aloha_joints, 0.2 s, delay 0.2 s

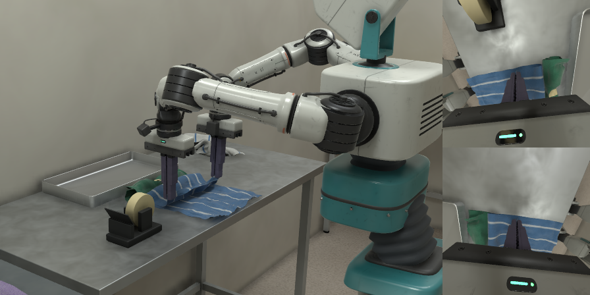R joints 106 14 -126 72 -62 65 136, 551 -103 864, 1 3 -100, -100 0 -1, 3. L joints 100 20 -114 73 -73 72 138, 550 118 862, 0 -3 -100, 100 -1 0, 3. Torso joints 335. Base. Camera -409 1339 1446, 53 -80 -28, -83 -56 3
[1.745, 0.351, -1.995, 1.274, -1.275, 1.251, 2.406, 0.02, 1.858, 0.250, -2.202, 1.256, -1.075, 1.131, 2.372, 0.02, 0.335, 0.000, 0.000, 0.000]

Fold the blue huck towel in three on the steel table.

[1.738, 0.351, -1.998, 1.277, -1.279, 1.244, 2.410, 0.01, 1.851, 0.249, -2.205, 1.258, -1.078, 1.125, 2.375, 0.03, 0.335, 0.000, 0.000, 0.000]
